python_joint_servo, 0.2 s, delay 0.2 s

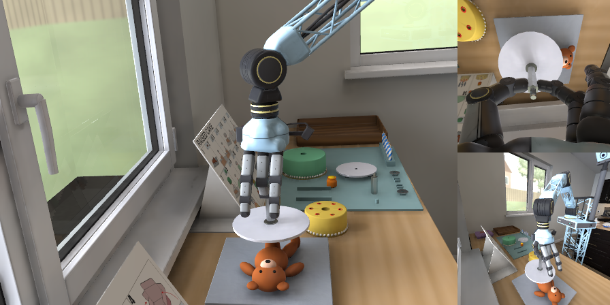R joints -33 54 14 69 -10 56 -60, 698 557 967, -1 6 -100, -27 96 6, 12, tips 0 -21 157, 30 104 172, 0 14 159, -30 104 172. Torso joints 556. Camera 235 1447 1398, 51 -81 -31, -86 -51 -9
arm.servo_j([-0.570, 0.951, 0.243, 1.204, -0.178, 0.978, -1.042])
arm.gripper.move(0.012)
arm.move_thumb(0.000, -0.021, 0.157)
arm.move_index(0.030, 0.104, 0.172)
arm.move_middle(0.000, 0.014, 0.159)
arm.move_ring(-0.030, 0.104, 0.172)
torso.move(0.556)

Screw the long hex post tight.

arm.servo_j([-0.676, 0.925, 0.061, 1.230, -0.037, 0.930, -0.370])
arm.gripper.move(0.000)
arm.move_thumb(0.000, -0.015, 0.154)
arm.move_index(0.030, 0.098, 0.176)
arm.move_middle(0.000, 0.005, 0.154)
arm.move_ring(-0.030, 0.096, 0.176)
